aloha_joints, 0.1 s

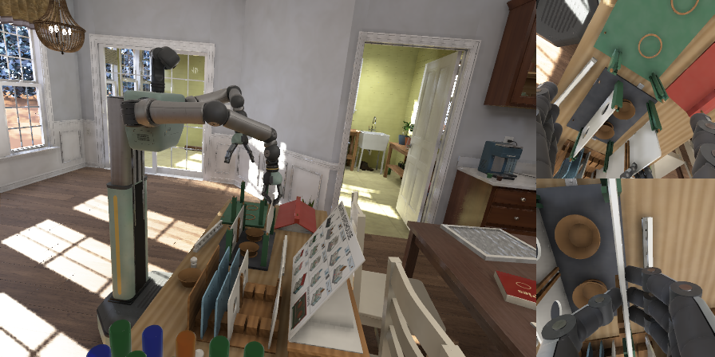R joints 98 10 -119 63 -66 13 146, 672 -107 234, 11 -3 -99, 99 -1 11, 0, tips 0 -11 144, 23 7 146, 0 7 146, -23 7 146. L joints 117 42 -108 126 -70 12 25, 454 139 361, 9 -13 -99, 86 51 1, 126, tips 0 76 145, 23 -74 147, 0 -74 147, -23 -74 147. Torso joints 797. Base. Camera 752 -1429 709, -8 96 -27, 99 11 9
[2.041, 0.729, -1.882, 2.192, -1.228, 0.210, 0.440, 1.00, 0.000, 0.076, 0.145, 0.023, -0.074, 0.147, 0.000, -0.074, 0.147, -0.023, -0.074, 0.147, 1.716, 0.167, -2.076, 1.099, -1.156, 0.231, 2.556, 0.00, 0.000, -0.011, 0.144, 0.023, 0.007, 0.146, 0.000, 0.007, 0.146, -0.023, 0.007, 0.146, 0.797, 0.000, 0.000, 0.000]

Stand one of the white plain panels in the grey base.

[2.033, 0.728, -1.887, 2.193, -1.224, 0.200, 0.440, 1.00, 0.000, 0.076, 0.145, 0.023, -0.073, 0.147, 0.000, -0.074, 0.147, -0.023, -0.073, 0.147, 1.641, 0.154, -2.113, 1.066, -1.076, 0.193, 2.552, 0.00, 0.000, 0.013, 0.131, 0.023, -0.008, 0.140, 0.000, -0.006, 0.140, -0.023, -0.006, 0.140, 0.801, 0.000, 0.000, 0.000]
